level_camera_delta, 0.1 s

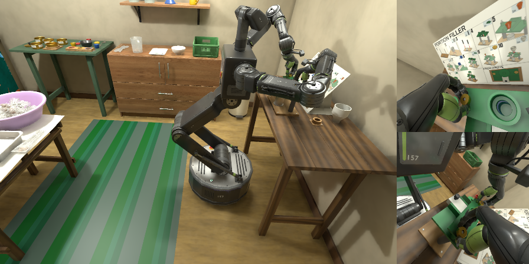R 590 493 1131, 0 100 -1, -24 0 97, 19, tips 15 30 124, 24 63 125, 6 64 125, -10 41 60, -21 40 55. L 596 492 1305, 0 100 1, -82 0 -57, 17, tips 15 -30 124, 24 -64 125, 5 -60 125, -9 -40 59, -21 -40 54. Base. Camera 1476, 2 60 80, 100 -3 0

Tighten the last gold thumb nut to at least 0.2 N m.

R500501499500549501485t503517495i499492498m500491497r500500500l501500500 L501500500500547500485t502479492i498515495m500507497r500499498l500499498 B500500500
